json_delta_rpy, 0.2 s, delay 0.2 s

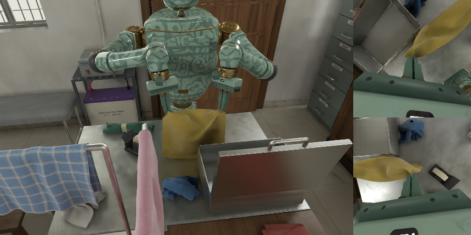R 556 -78 241, 26 13 -96, 26 -96 -7, 2. L 557 136 242, 26 -12 -96, -79 -60 -14, 2. Base. Camera 1332 -43 769, -81 0 -59, 2 100 -3

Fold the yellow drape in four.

{"right": {"position": {"x": -19.9, "y": -0.1, "z": -15.8}, "grip": 0.03}, "left": {"position": {"x": -19.7, "y": 0.7, "z": -16.5}, "rotation": {"roll": -0.2, "pitch": 0.4, "yaw": 0.0}, "grip": 0.03}}
